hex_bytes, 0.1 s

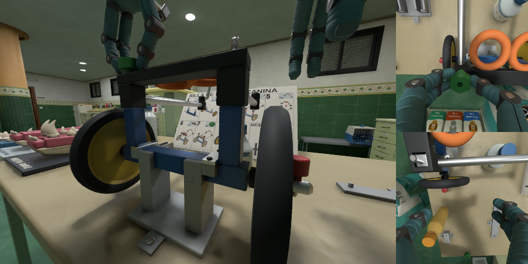R 134 -67 160, -1 100 0, 46 0 89, 102, tips 0 -60 145, 12 59 147, -12 59 147. L -105 -78 231, -2 100 0, 86 2 -50, 23, tips 0 20 144, 12 -19 146, -12 -23 146. Base. Head -8 9. Camera 1075, 0 15 99, 100 0 0

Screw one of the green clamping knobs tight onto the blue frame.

8007FE79C800800800308800800800800800800800800800800800800800800800CFE8008468148007CD80D8007CD80D800800800800800
